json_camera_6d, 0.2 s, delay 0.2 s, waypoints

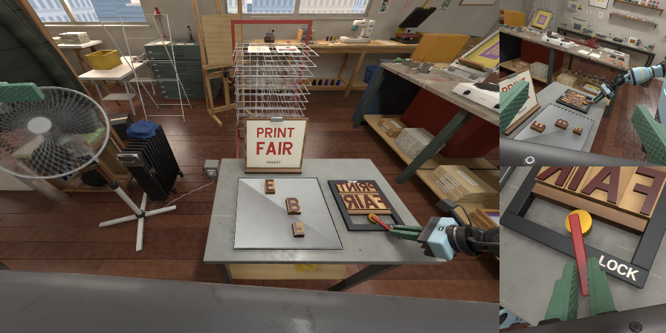R 460 202 520, -36 21 91, 81 -42 42, 12. L -277 -58 181, 95 -17 26, 30 68 -67, 110. Base. Camera 543, 0 -71 -71
{"right": {"position": [0.460, 0.202, 0.520], "rotation": [-0.469, -0.883, 0.022, 0.807, -0.418, 0.416], "gripper": 0.012}, "left": {"position": [-0.277, -0.058, 0.181], "rotation": [0.067, -0.712, -0.699, 0.302, 0.682, -0.666], "gripper": 0.110}, "base": [0.000, 0.000, 0.000]}

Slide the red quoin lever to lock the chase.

{"right": {"position": [0.468, 0.198, 0.526], "rotation": [-0.573, -0.818, -0.043, 0.692, -0.511, 0.509], "gripper": 0.008}, "left": {"position": [-0.277, -0.057, 0.182], "rotation": [0.070, -0.713, -0.698, 0.307, 0.681, -0.665], "gripper": 0.110}, "base": [0.000, 0.000, 0.000]}
